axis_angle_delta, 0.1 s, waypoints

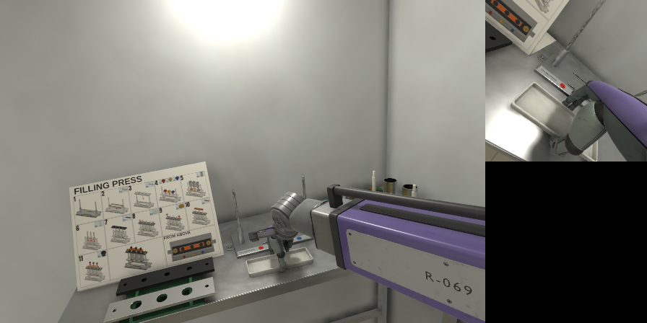R 625 223 878, 0 0 -100, 100 0 0, 56, tips 15 10 122, 23 81 123, 6 81 123, -8 31 78, -18 32 71. Base. Camera 8 356 1366, 95 -12 -29, -16 -98 -14

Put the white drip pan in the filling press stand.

rotation: 0.80 -0.39 0.46 0.1; gripper: 3.8; thumb: 0.1 2.4 -0.5; index: -0.1 -1.3 -0.1; middle: 0.0 -1.3 -0.3; ring: 0.0 -0.1 -0.4; little: 0.2 -0.1 -0.4
base: 0.0 0.0 0.0
